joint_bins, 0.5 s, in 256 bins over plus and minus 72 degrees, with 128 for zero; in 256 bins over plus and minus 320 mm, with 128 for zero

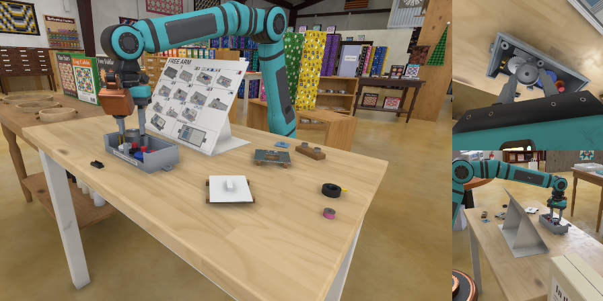R joints 14 17 88 1 76 -49, 799 -188 74, 0 1 -100, -57 82 1, 46. Base. Camera 1200 398 277, -78 -52 -36, -56 83 4

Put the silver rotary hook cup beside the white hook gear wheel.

129 129 127 128 128 127 83 128 128 128
